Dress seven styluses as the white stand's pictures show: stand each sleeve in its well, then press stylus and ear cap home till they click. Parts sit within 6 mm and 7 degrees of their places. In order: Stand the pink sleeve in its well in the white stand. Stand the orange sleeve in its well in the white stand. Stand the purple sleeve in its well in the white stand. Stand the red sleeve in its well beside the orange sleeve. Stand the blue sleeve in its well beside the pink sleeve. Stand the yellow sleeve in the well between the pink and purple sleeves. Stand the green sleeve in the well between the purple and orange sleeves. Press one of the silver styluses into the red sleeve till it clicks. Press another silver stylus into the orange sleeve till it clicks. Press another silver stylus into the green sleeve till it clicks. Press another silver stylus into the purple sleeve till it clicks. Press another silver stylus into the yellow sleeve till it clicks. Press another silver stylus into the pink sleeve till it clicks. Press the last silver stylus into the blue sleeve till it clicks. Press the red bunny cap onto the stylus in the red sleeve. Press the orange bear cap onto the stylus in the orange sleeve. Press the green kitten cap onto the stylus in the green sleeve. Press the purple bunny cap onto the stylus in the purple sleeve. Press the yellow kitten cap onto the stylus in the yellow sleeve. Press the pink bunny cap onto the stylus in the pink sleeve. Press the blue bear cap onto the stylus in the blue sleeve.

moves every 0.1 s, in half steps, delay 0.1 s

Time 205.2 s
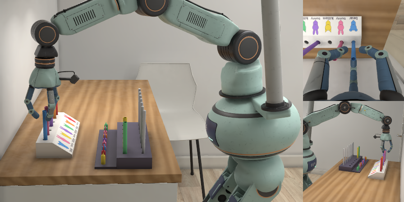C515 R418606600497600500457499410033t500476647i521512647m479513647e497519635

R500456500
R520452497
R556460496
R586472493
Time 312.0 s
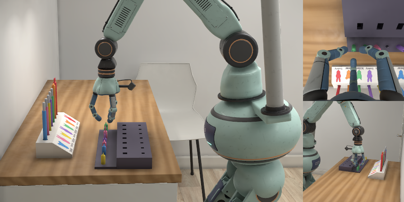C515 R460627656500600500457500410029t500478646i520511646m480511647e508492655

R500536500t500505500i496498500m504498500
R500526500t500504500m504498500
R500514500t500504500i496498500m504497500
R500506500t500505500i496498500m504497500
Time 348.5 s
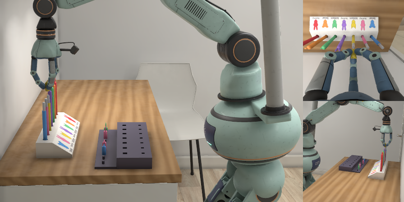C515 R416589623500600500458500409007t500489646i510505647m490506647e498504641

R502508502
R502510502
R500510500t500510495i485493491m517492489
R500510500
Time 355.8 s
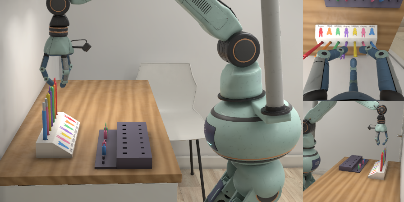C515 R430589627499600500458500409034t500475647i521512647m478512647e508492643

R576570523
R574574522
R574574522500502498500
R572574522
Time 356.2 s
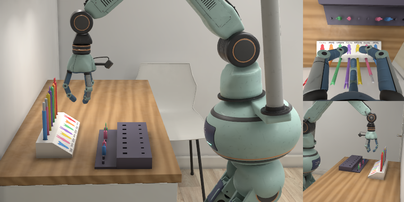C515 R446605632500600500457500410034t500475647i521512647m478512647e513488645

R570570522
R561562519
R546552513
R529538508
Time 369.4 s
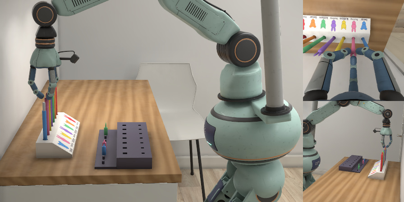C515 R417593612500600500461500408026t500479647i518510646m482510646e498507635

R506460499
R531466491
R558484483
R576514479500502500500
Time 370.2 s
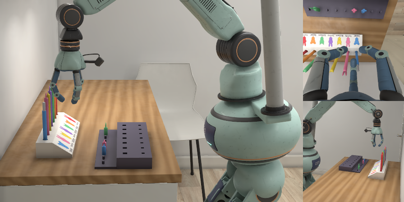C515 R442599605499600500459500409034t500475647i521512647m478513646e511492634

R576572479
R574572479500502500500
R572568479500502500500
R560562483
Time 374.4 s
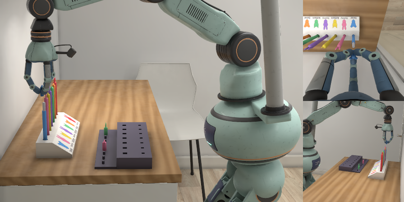C515 R417588600500600500458500409005t500490646i508505646m489506646e498509630

hold
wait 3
R502504500
R504508499
R504508499
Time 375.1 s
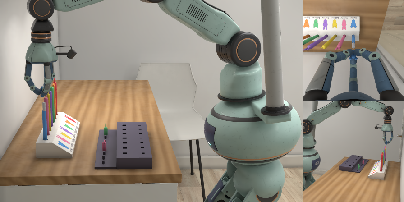C515 R418589600500600500458500409005t500490646i508505646m489506646e498509630

R504508499
R504510499
R502510500
R500508500
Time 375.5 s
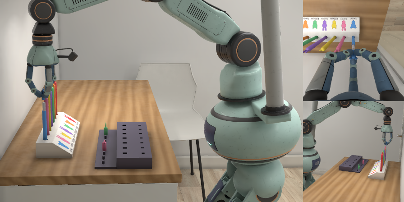C515 R418591600500600500458500409005t500490646i508505646m489506646e498509630

R500508500
R500510500
R500510500
R500510502
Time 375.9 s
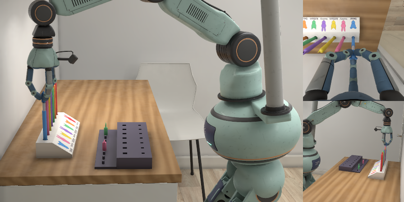C515 R418593600500600500458500409006t500490646i508505646m488506646e498509630

R500508502
R500506500
hold
hold
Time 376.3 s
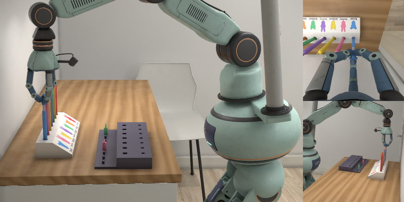C515 R418594600500600500458500409007t500490646i508505646m488506646e497510630

hold
R500508500t499513493i483492489m519489488
R500518500t499514492i482492488m520489487
R500526500t499514492
R500526500t499514492
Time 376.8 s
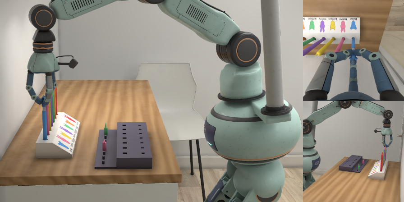C515 R418597600500600500458500409006t500490646i508505646m488506646e497511629

R500522500
R500518500
R500518500
hold
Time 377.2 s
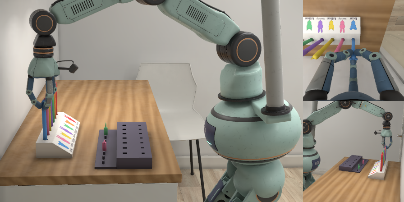C515 R418599600499600500458499409006t500491645i508505645m488506646e496511629

hold
R500508500t500507497i491496496m511494495
R500502500t500499500i500500501m501500500
R500502500t500498500i502501500m498501500
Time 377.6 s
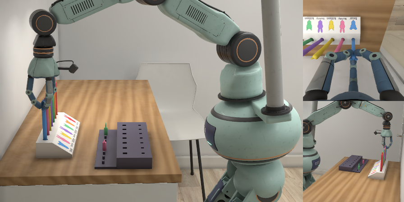C515 R418599600499600500458499409007t500490645i509506646m488507646e496511629

R500500500t500496500i503502500m497502500
R500494500t500492500i507504499m494504500
R500486500t500491500i509505500m493504500
R500478500t500493501i507503501m497502501
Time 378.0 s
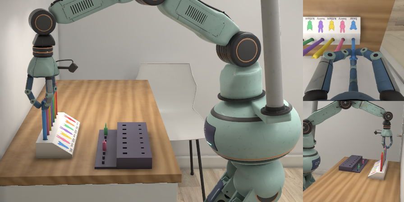C515 R418598600500600500458500409017t500484646i513508645m483509646e497511630

R500472500t500497501
R502476500i501500501
R500482500
R500492500
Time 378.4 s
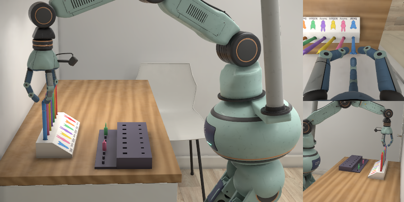C515 R418593600500600500458500409026t500479647i518511647m481511647e498509630

R500498500
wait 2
Rt500505500i496497500m505497500
hold
Rt500505500i495497500m505497500
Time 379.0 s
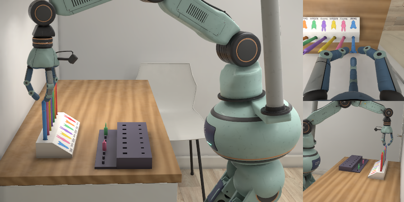C515 R418592600500600500458500409022t500481647i517509647m483510647e498509630

Rt500505500i495498500m506497500
Rt500505500i495498500m505497500
Rt500505500i495497500m506497500
Rt500505500i495497500m506497499
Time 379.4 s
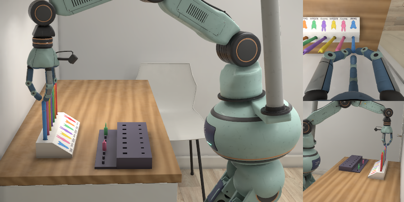C515 R418592600500600500458500409009t500488647i511507647m489506647e498509630

Rt500505500i495497500m506497499
Rt500505500i495497500
Rt500502499i498499499m501499499
R500502500t500504498i494496497m506496497
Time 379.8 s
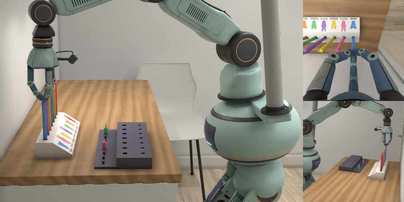C515 R418592600500600500458500409000t500492647i507504648m493504647e498509630

R500508500t500505497i493496496
R500516500t500505498
R500520500i494497497
R500526500t500509496i489494494m511494494
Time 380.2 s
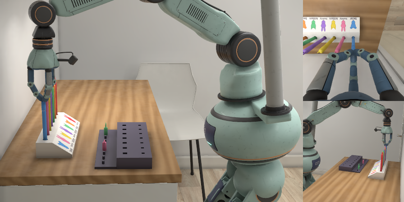C515 R418593600499600500458499409000t500492647i507503647m495503646e498509630

R500532500t500514493i483491489m516490490
R500534500t500514492i482491488m517490489
R500536500
hold
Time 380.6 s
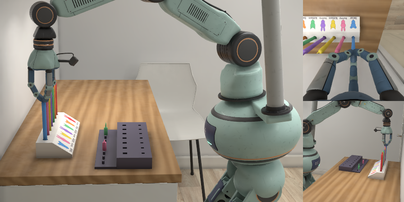C515 R418593600498600499458499409000t500493646i506502647m495503646e498509630

hold
R500520500t500510494i486494490m513492491
R500504500t500494499i502503497m497501498
R500496498t500478500i520513500m479512501
R500488498t500473501i526517501m472515501
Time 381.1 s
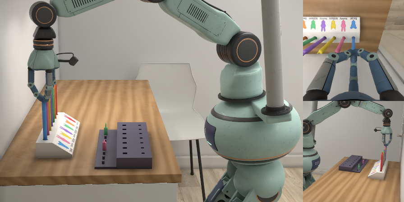C515 R418593600499600500458500409000t500491645i507503645m494504645e498510630

R500478500t500475501i524514502m475514502
R503470504
R517458518
R535448533
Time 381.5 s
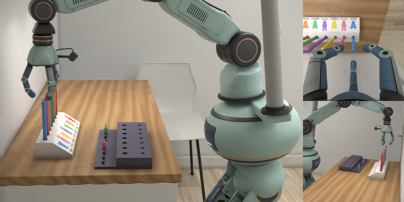C515 R419588601500600500458500409057t500463647i532518647m468518647e500506631

R545458544
R545476544
R533490534
R519494519
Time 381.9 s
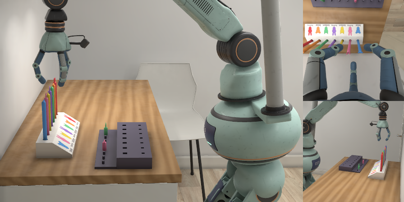C515 R428580610499600500458499409060t500462647i533519647m467519647e509494637

R509498509
hold
hold
hold
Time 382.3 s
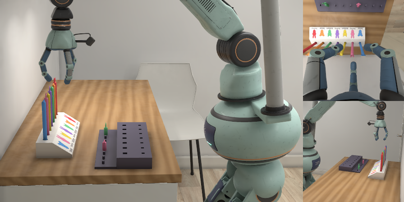C515 R430580611500600500458500409060t500462647i533519647m467519647e510493637

hold
hold
hold
hold
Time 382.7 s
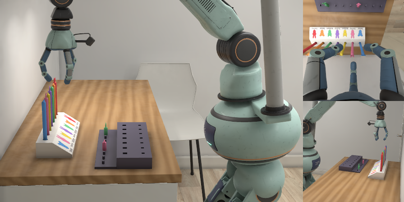C515 R430580611500600500458500409060t500462647i533519647m467519647e509493637

hold
hold
hold
hold
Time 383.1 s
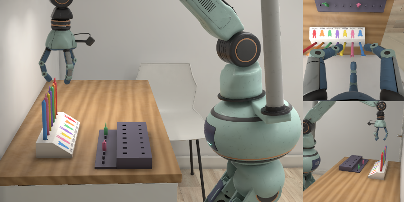C515 R430580611500600500458500409060t500462647i533519647m467519647e509493637

done
